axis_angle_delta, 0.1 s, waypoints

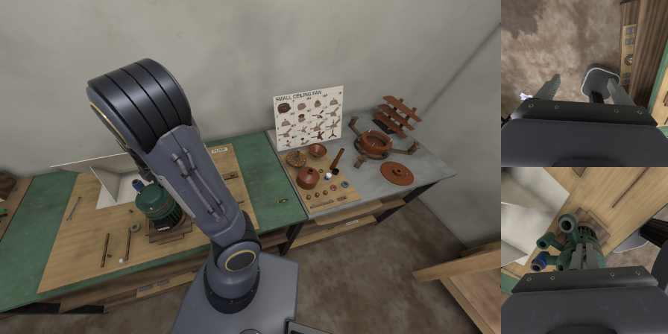R 379 -359 226, 0 0 -100, -97 26 0, 6. L 436 400 324, 0 -1 -100, 26 -96 1, 92. Base. Head -76 52. Camera -10 -73 793, 14 -60 -78, -97 -24 0

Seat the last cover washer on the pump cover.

right position: 0.0 0.1 -0.2; rotation: 0.55 0.72 0.43 0.2; gripper: 0.3
left position: 0.1 -0.1 0.0
base: 0.0 0.0 0.0
head: 0.4 0.0
